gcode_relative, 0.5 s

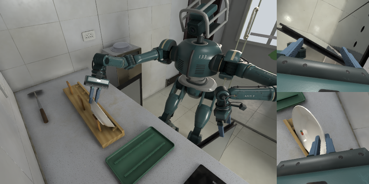R 717 -262 576, 56 12 -82, 76 -47 45, 16. L 331 308 393, 4 33 -94, 100 -6 2, 110. Base. Camera 1059 291 1057, -64 -50 -58, -60 80 -3

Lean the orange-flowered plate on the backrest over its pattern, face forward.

T1 G91 G1 X-9.1 Y-2.7 Z13.5 A0.0 B0.0 C0.0 S20.5
